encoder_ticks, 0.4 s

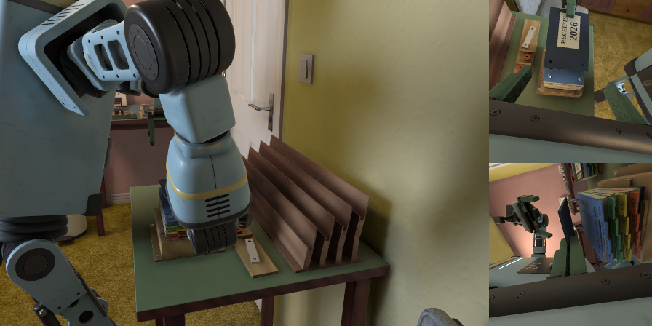R joints 47 104 -106 121 20 61 -81, 168 -333 156, 42 90 -11, -4 -10 -99, 2. L joints 88 13 -85 112 -84 54 -29, 256 -144 225, -38 -64 -67, -86 51 0, 110. Torso joints 486. Base. Camera -246 -952 470, 64 70 -31, 74 -67 2
2581,3234,837,3421,2281,2745,1122,2,3046,2192,1083,3322,1097,2658,1718,110,486,0,0,2048

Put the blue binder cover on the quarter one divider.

2586,3242,843,3485,2309,2653,1102,0,3046,2191,1083,3320,1097,2659,1718,110,486,0,0,2048
